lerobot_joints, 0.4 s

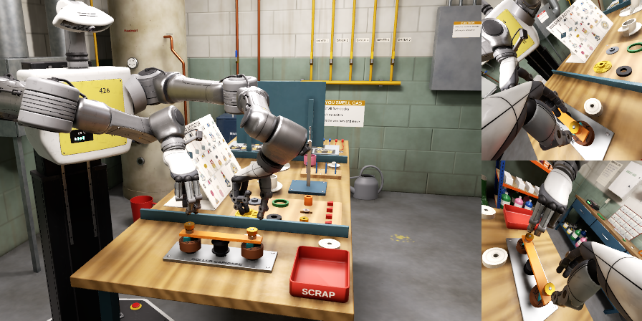R joints 92 25 -93 123 58 -99 139, 524 56 922, 0 -1 -100, 94 -33 0, 36, tips 14 24 135, 26 77 135, 6 77 135, -11 44 71. L joints 86 30 -79 55 122 -109 -129, 669 146 923, -1 -1 -100, 99 10 -1, 36, tips 14 -25 134, 26 -77 135, 7 -77 135, -11 -44 71. Torso joints 685. Base. Camera 1366 -557 1324, -70 67 -26, 69 72 -1
{"right_j1.pos": 92.2, "right_j2.pos": 25.0, "right_j3.pos": -93.0, "right_j4.pos": 123.3, "right_j5.pos": 57.7, "right_j6.pos": -99.3, "right_j7.pos": 138.6, "right_grip.pos": 35, "right_thumb_x.pos": 14.2, "right_thumb_y.pos": 24.2, "right_thumb_z.pos": 134.5, "right_index_x.pos": 25.9, "right_index_y.pos": 76.9, "right_index_z.pos": 135.2, "right_middle_x.pos": 6.4, "right_middle_y.pos": 76.7, "right_middle_z.pos": 135.3, "right_ring_x.pos": -10.6, "right_ring_y.pos": 43.5, "right_ring_z.pos": 71.1, "left_j1.pos": 86.0, "left_j2.pos": 30.1, "left_j3.pos": -78.7, "left_j4.pos": 55.4, "left_j5.pos": 122.0, "left_j6.pos": -109.2, "left_j7.pos": -128.8, "left_grip.pos": 35, "left_thumb_x.pos": 14.3, "left_thumb_y.pos": -24.5, "left_thumb_z.pos": 134.1, "left_index_x.pos": 25.7, "left_index_y.pos": -76.7, "left_index_z.pos": 135.2, "left_middle_x.pos": 7.0, "left_middle_y.pos": -76.9, "left_middle_z.pos": 135.0, "left_ring_x.pos": -10.8, "left_ring_y.pos": -43.5, "left_ring_z.pos": 71.5, "t1.pos": 684.5, "forward.pos": 0.0, "left.pos": 0.0, "turn_left.pos": 0.0}

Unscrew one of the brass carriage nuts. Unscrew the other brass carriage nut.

{"right_j1.pos": 90.8, "right_j2.pos": 24.3, "right_j3.pos": -94.4, "right_j4.pos": 122.6, "right_j5.pos": 55.7, "right_j6.pos": -98.9, "right_j7.pos": 139.1, "right_grip.pos": 35, "right_thumb_x.pos": 14.6, "right_thumb_y.pos": 24.1, "right_thumb_z.pos": 134.6, "right_index_x.pos": 26.1, "right_index_y.pos": 77.0, "right_index_z.pos": 135.3, "right_middle_x.pos": 6.4, "right_middle_y.pos": 76.2, "right_middle_z.pos": 135.0, "right_ring_x.pos": -10.5, "right_ring_y.pos": 43.6, "right_ring_z.pos": 70.8, "left_j1.pos": 84.8, "left_j2.pos": 29.5, "left_j3.pos": -78.9, "left_j4.pos": 55.4, "left_j5.pos": 120.5, "left_j6.pos": -108.0, "left_j7.pos": -129.0, "left_grip.pos": 35, "left_thumb_x.pos": 14.1, "left_thumb_y.pos": -24.3, "left_thumb_z.pos": 134.1, "left_index_x.pos": 25.7, "left_index_y.pos": -77.3, "left_index_z.pos": 135.2, "left_middle_x.pos": 7.0, "left_middle_y.pos": -77.0, "left_middle_z.pos": 134.9, "left_ring_x.pos": -10.0, "left_ring_y.pos": -43.5, "left_ring_z.pos": 71.4, "t1.pos": 684.5, "forward.pos": 0.2, "left.pos": 0.0, "turn_left.pos": 0.0}
